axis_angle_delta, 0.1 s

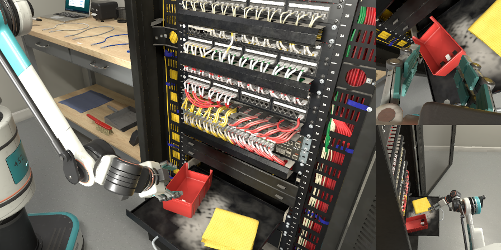R 688 -226 207, 42 64 -64, 18 -75 -63, 68. Camera 690 -920 810, 6 86 -51, 100 -8 0

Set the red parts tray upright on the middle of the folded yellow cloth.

position: 1.8 1.0 -1.3; rotation: -0.59 -0.45 0.67 14.2; gripper: 6.4
